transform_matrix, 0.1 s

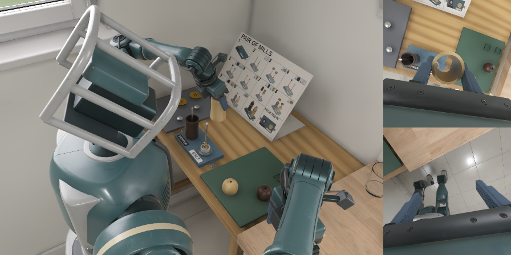R 333 -250 324, 0 0 -100, 0 -100 0, 110. L 415 308 263, 41 11 -90, 29 -96 1, 52. Base. Camera 15 -558 977, 25 71 -66, 95 -32 2
right matrix: 1.000 -0.001 0.000 0.333 -0.001 -1.000 0.001 -0.250 0.000 -0.001 -1.000 0.324; gripper: 0.110
left matrix: 0.862 0.291 0.415 0.415 0.268 -0.957 0.115 0.308 0.430 0.012 -0.903 0.263; gripper: 0.052
base: 0.000 0.000 0.000

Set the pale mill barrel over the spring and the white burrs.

right matrix: 1.000 -0.001 0.000 0.333 -0.001 -1.000 0.000 -0.250 0.000 0.000 -1.000 0.325
left matrix: 0.852 0.329 0.408 0.389 0.301 -0.944 0.133 0.325 0.429 0.010 -0.903 0.267; gripper: 0.042
